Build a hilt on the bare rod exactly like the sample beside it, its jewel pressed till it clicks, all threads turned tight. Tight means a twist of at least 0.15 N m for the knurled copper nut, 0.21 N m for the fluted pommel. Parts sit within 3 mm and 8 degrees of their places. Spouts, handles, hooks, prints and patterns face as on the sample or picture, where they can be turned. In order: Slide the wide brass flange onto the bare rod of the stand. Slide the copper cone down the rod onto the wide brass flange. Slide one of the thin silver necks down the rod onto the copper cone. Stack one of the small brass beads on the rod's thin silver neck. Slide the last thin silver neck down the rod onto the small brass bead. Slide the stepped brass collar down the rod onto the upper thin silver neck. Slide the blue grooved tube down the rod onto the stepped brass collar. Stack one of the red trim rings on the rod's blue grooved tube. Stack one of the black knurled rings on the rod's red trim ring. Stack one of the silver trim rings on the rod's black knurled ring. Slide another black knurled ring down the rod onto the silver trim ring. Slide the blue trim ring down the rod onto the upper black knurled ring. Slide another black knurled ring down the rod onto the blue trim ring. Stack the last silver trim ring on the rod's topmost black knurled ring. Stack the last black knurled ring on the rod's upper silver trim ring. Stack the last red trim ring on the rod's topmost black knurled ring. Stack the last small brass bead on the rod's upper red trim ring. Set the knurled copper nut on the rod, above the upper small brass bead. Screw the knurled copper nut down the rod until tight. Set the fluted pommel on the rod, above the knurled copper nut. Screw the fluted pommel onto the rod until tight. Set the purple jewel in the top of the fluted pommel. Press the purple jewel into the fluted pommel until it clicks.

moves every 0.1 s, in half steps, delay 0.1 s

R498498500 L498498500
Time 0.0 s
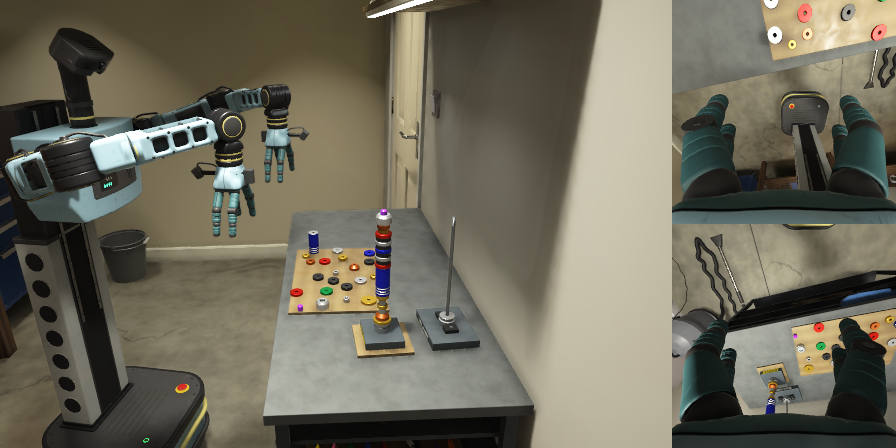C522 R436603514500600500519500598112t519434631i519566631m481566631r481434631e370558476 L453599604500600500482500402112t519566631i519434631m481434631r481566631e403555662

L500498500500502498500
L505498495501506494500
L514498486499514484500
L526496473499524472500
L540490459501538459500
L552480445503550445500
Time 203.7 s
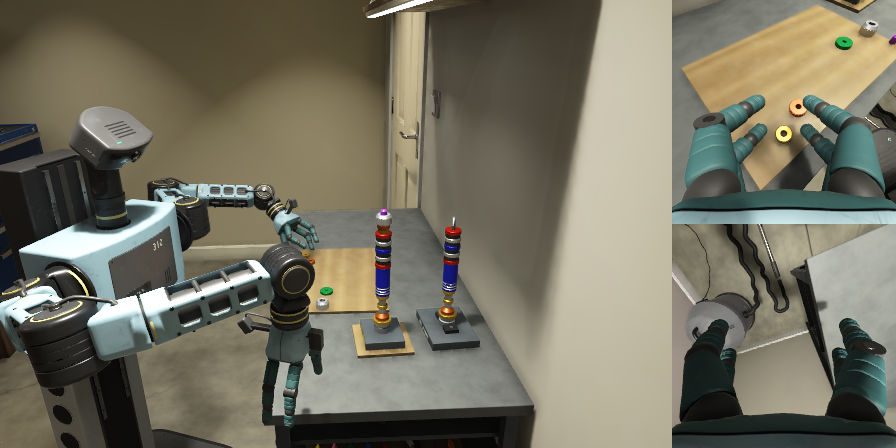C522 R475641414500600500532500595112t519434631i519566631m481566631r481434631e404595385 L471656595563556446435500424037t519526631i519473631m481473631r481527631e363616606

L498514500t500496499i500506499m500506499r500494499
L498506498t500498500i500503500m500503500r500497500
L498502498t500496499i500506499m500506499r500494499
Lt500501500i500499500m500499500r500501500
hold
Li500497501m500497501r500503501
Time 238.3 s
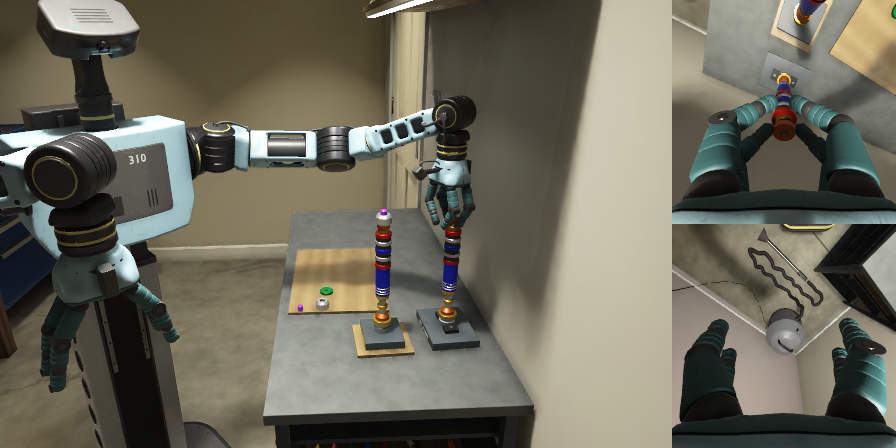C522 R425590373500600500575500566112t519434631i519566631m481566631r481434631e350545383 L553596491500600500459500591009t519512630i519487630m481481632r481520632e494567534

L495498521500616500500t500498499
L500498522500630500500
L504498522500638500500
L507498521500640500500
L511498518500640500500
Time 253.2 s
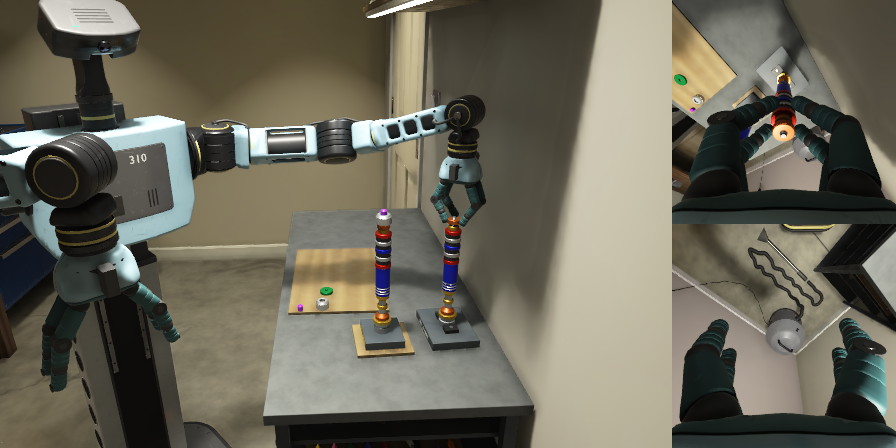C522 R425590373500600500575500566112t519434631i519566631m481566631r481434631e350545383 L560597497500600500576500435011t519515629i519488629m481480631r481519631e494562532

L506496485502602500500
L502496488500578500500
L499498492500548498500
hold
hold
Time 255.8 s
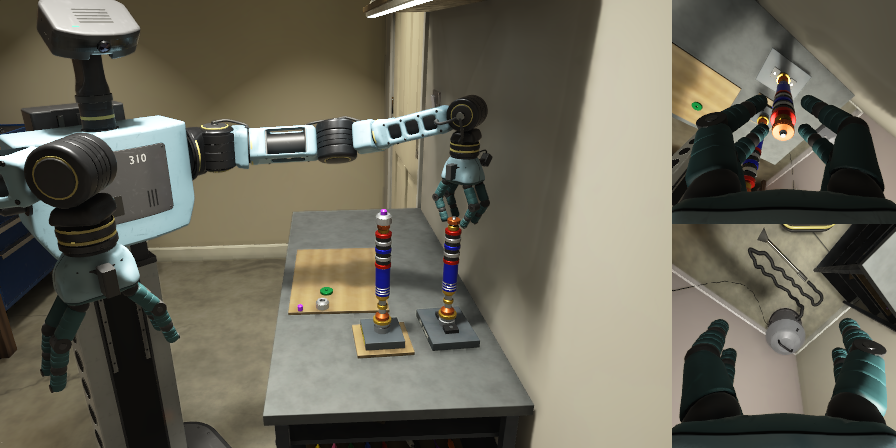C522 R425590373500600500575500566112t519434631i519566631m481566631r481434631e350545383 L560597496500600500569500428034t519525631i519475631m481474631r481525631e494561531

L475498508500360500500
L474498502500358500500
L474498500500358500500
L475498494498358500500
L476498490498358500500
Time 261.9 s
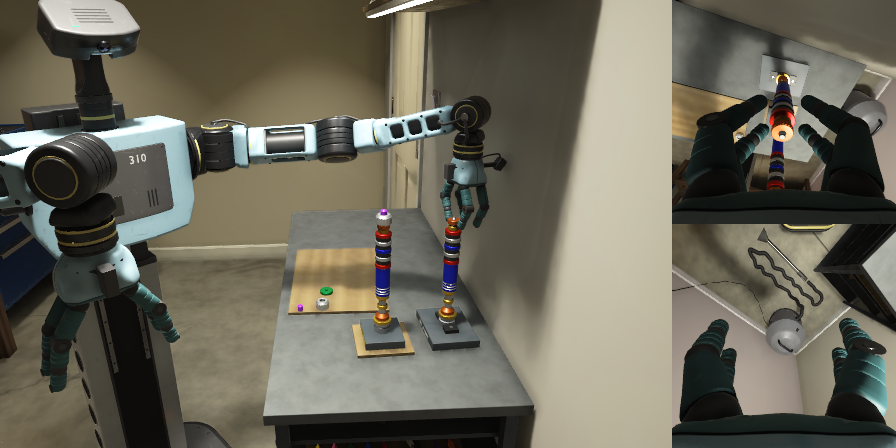C522 R425590373500600500575500566112t519434631i519566631m481566631r481434631e350545383 L562597494500600500532500405034t519525631i519475631m481475631r481525631e494560527

L482498515500382500500
L480498515500368500500
L476498512500362500500
L475498508500360502500
L474498502500360502500
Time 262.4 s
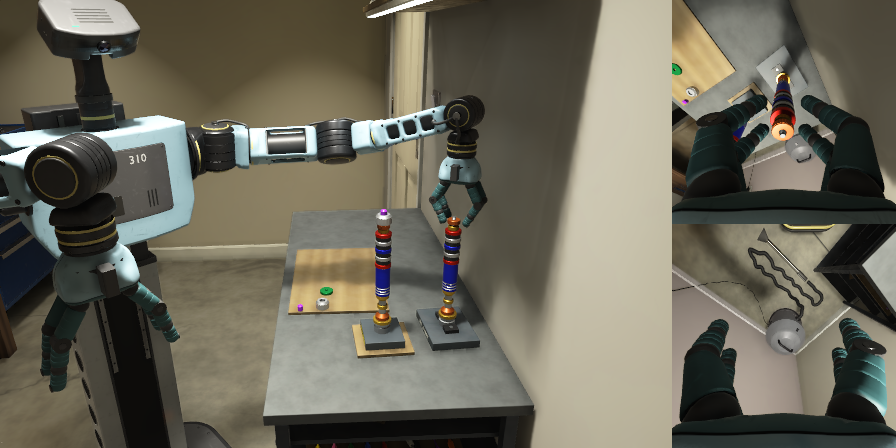C522 R425590373500600500575500566112t519434631i519566631m481566631r481434631e350545383 L559597497500600500592500460034t519525631i519475631m481475631r481525631e494562534

L473498498500358502500
L475498494500358500500
L476498490500358500500
L480498487498360500500
L481498483498360502500
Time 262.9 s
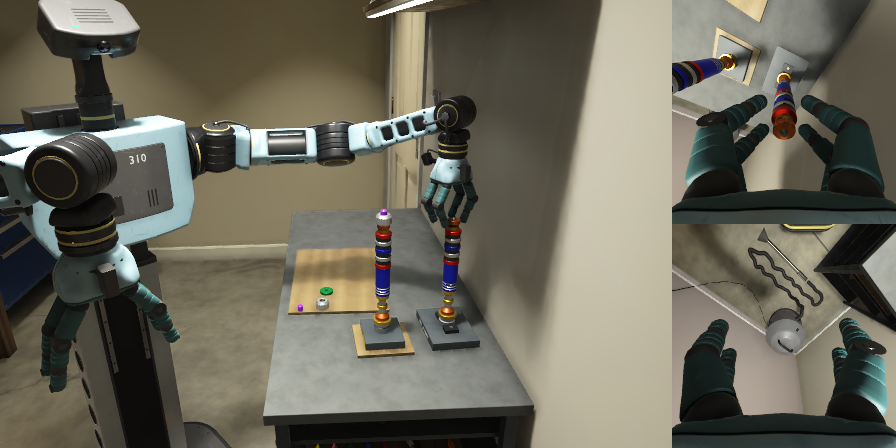C522 R425590373500600500575500566112t519434631i519566631m481566631r481434631e350545383 L554597497500600500582500557034t519525631i519475631m481475631r481525631e493565538

L487498480498360502500
L491498479500360502500
L495498481500366500500
L497498480500378500500
L499498484500400500500
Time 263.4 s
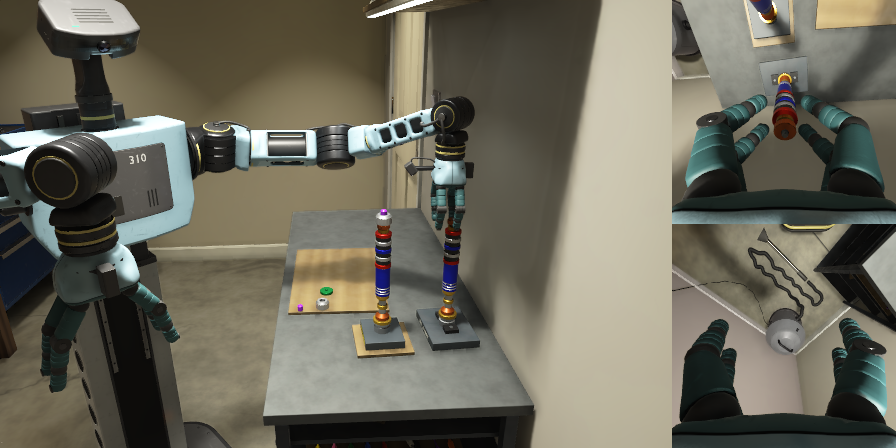C522 R425590373500600500575500566112t519434631i519566631m481566631r481434631e350545383 L552597493500600500495500600034t519525631i519475631m481475631r481525631e494566536

L500498490500424500500
L499498494500454500500
hold
hold
hold
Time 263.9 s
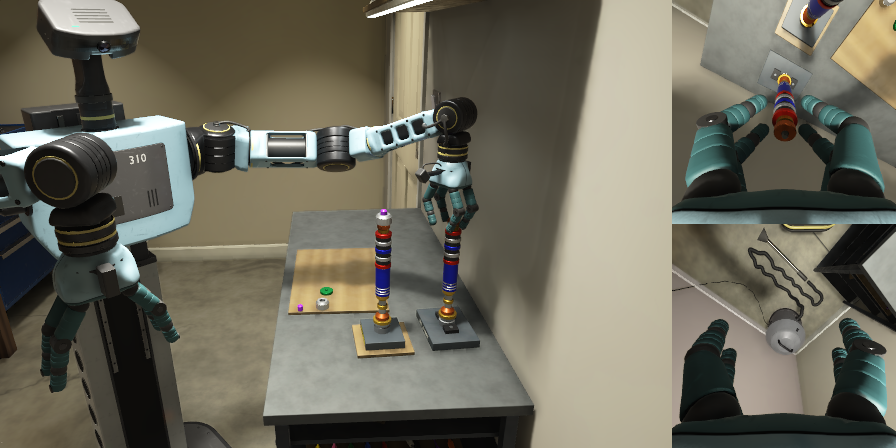C522 R425590373500600500575500567112t519434631i519566631m481566631r481434631e350545383 L553597490500600500447500585034t519525631i519475631m481475631r481525631e494566533

hold
Lt500493500i500508500m500507500r500493500
L498498502500498498500t500488500i500512500m500512500r500488500
L498498502500500498500t500488500i500512500m500512500r500488500
L496498503500506500500t500500499i500503499m500503499r500497499
L494498503500522500500t500502499i500503498m500505497r500493497
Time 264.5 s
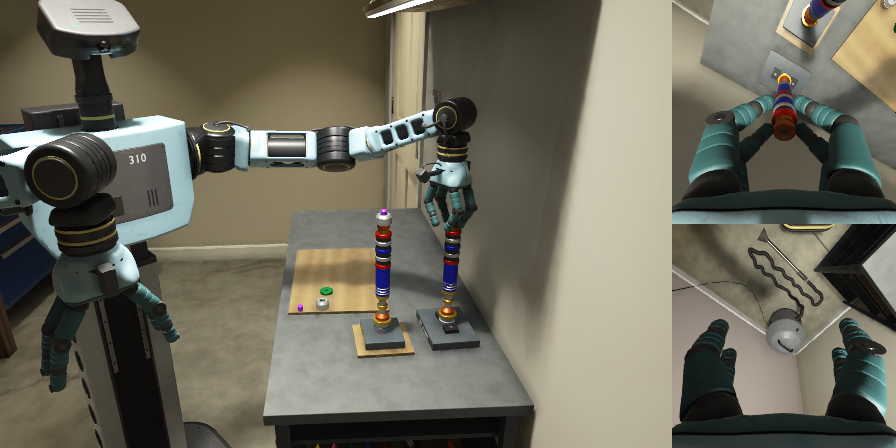C522 R425590373500600500575500566112t519434631i519566631m481566631r481434631e350545383 L553597491500600500446500584014t519515631i519484631m481481632r481520632e494567533

L495500507500542500500i500501497m500506496
L494498511500570500500t500500499i500502498m500506497r500493497
L494498515500596500500
L495498519500618500500
L500498522500630498500
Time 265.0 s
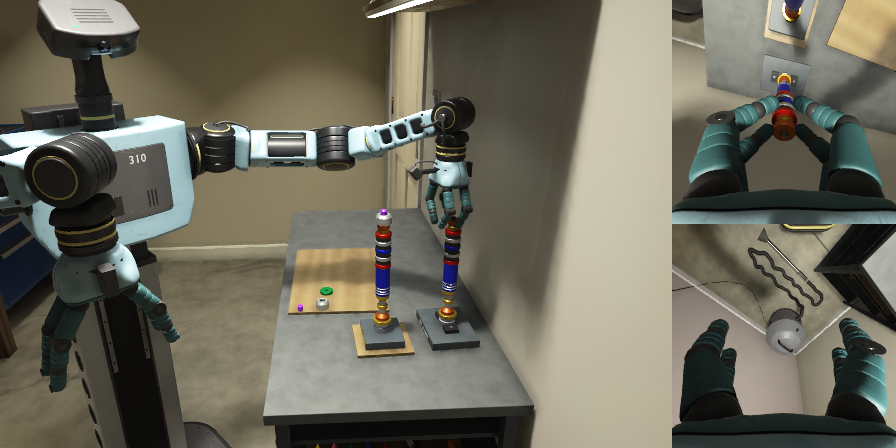C522 R425590373500600500575500567112t519434631i519566631m481566631r481434631e350545383 L552597492500600500478500598013t519517630i519487629m481481630r481520631e494566535

L504498522500638498500
L507498521500640498500
L511496518500642500500
L514496514502642500500
L518496509502640498500
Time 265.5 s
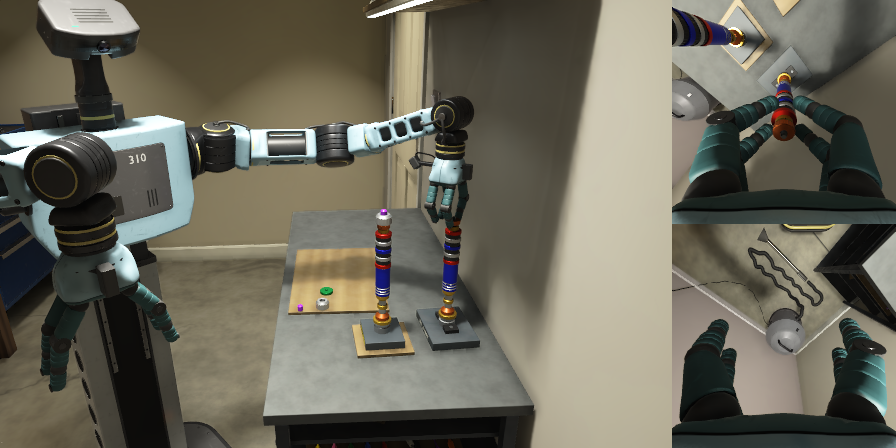C522 R425589373500600500575500566112t519434631i519566631m481566631r481434631e350545383 L554597497500600499569501573013t519517629i519487629m481480631r481520631e493565538

L519498505500640498500
L518498501500640498500
L520496497500642498500
L517496491500642498500
L516496489500640498500
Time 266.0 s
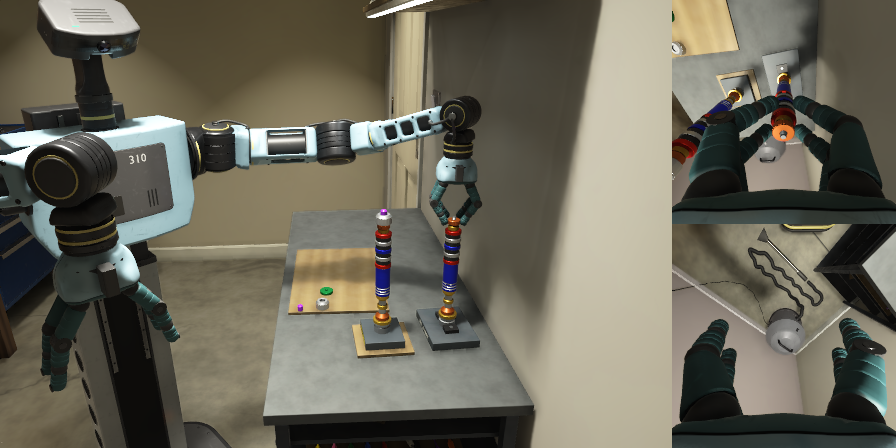C522 R425590373500600500575500567112t519434631i519566631m481566631r481434631e350545383 L558597498500600500598500480013t519517629i519487629m481480631r481519630e494563535

L512496486502634498500
L510496484502624498500
L504496485500602498500
L502496488500578498500
L499498494500548500500
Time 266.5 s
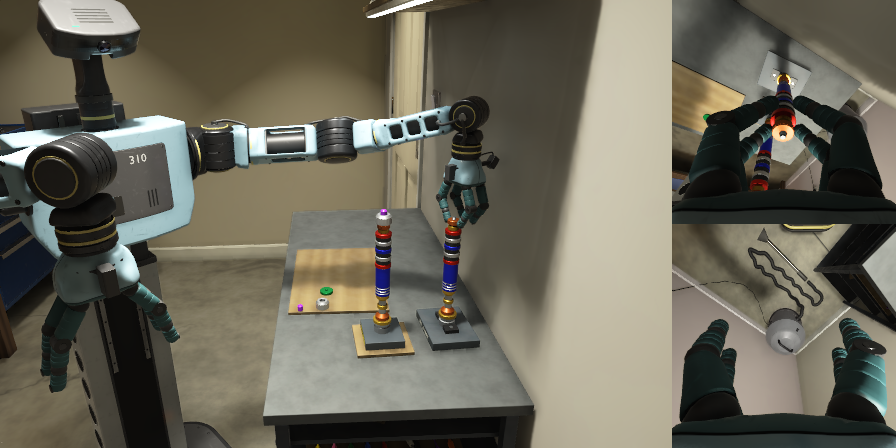C522 R425590373500600500575500566112t519434631i519566631m481566631r481434631e350545383 L561597495500600500542500409013t519517629i519487629m481479631r481519630e494560528

hold
hold
hold
L496496501
hold
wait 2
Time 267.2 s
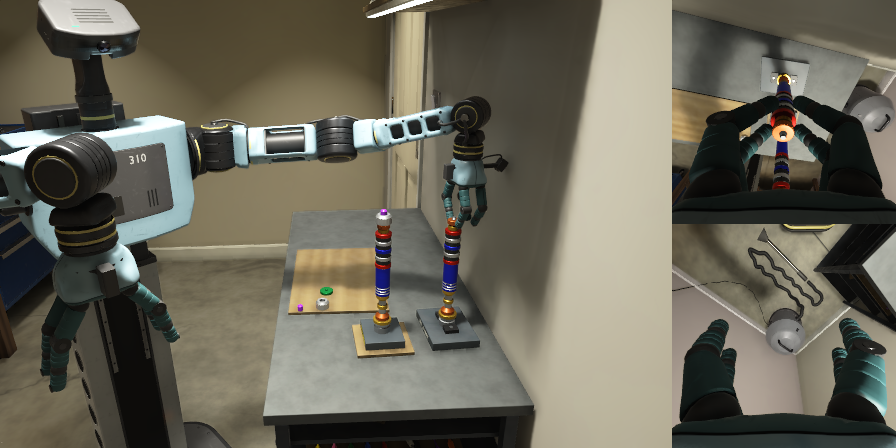C522 R425590373500600500575500566112t519434631i519566631m481566631r481434631e350545383 L562597494500600500522500403013t519517629i519487629m481480631r481519630e494560527

hold
Lt500501500i500499500m500506498r500496498
Lt500504501i500494501m500502499r500500499
Lt500507501i500489502m500497500r500504500
Lt500507502i500489503m500495501r500506501
Lt500505501i500492502
hold
L494498503500490500500m500499500
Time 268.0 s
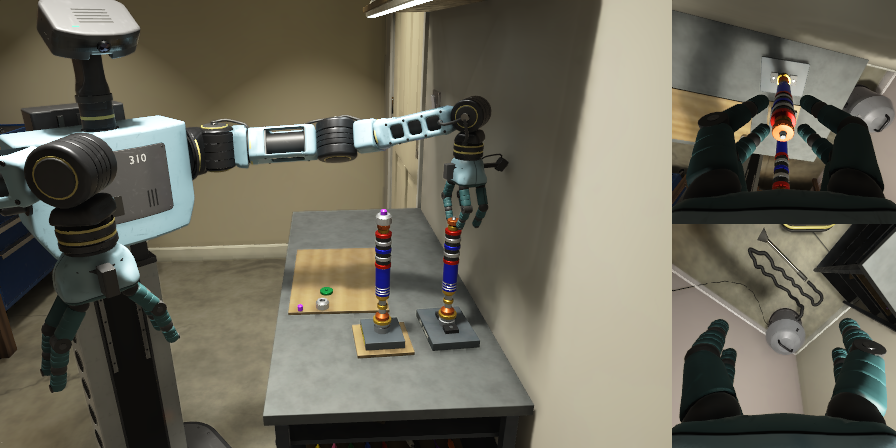C522 R425590373500600500575500566112t519434631i519566631m481566631r481434631e350545383 L562597494500600500522500403032t519525631i519476631m481475631r481524631e494560527

L493498505500472498500
L491498509500444498500
L490498512500418500500
L486500514498394500500
L482500515498376500500
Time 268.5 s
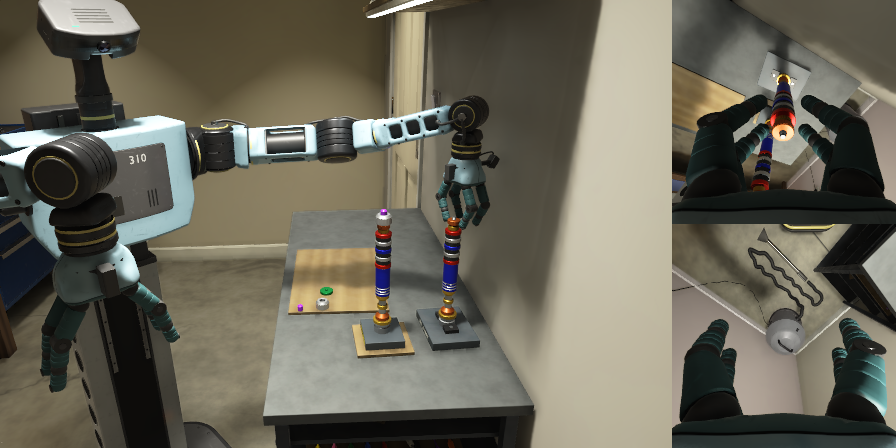C522 R425590373500600500575500566112t519434631i519566631m481566631r481434631e350545383 L561597496500600500554500416034t519525631i519475631m481475631r481525631e494561529

L478498514500366500500
L475498510500360500500
L475498506500360500500
L474498500498358500500
L473498496498358500500
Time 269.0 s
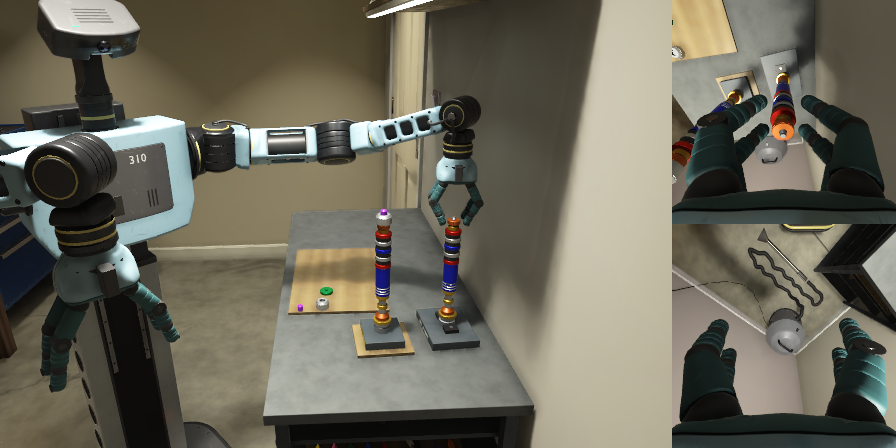C522 R425590373500600500575500566112t519434631i519566631m481566631r481434631e350545383 L557597498501600500600499497034t519525631i519475631m481475631r481525631e494563536

L474498492498358502500
L478498489498360502500
L481498485500360502500
L485498482500360500500
L487498480500358500500
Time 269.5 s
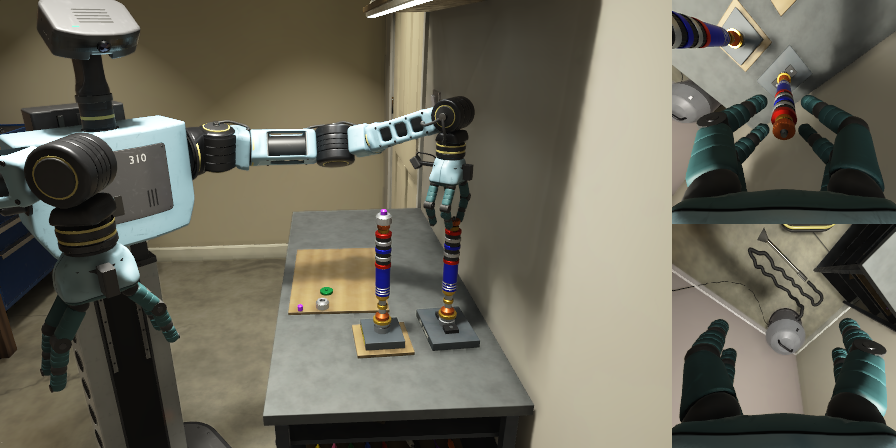C522 R425590373500600500575500566112t519434631i519566631m481566631r481434631e350545383 L553597496500600500555500584034t519525631i519475631m481475631r481525631e493565538

L491498479498362500500
L495498481498370500500
L499498482498386500500
L502498486500408500500
L500498490500436500500
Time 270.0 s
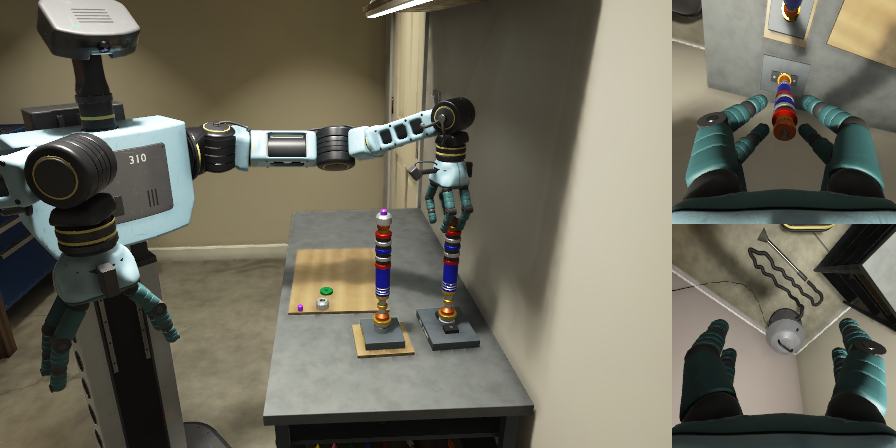C522 R425590373500600500575500567112t519434631i519566631m481566631r481434631e350545383 L553597491500600500465500594034t519525631i519475631m481475631r481525631e494567535

hold
hold
hold
hold
hold
L496496501500498500500t500488500i500513500m500512500r500488500
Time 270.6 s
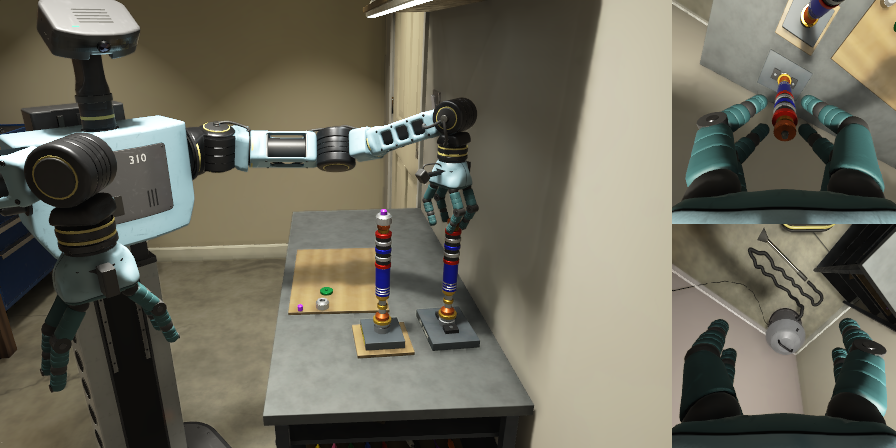C522 R425590373500600500575500566112t519434631i519566631m481566631r481434631e350545383 L553597490500600500447500584034t519525631i519475631m481475631r481525631e494567533

L496496503
L496496503500500498500t500494500i500506500m500506500r500493500
L496498503500506498500t500501499i500502498m500504498r500495498
L495500505500522500500t500501498i500503497m500507496r500493496
L495500507500542500500
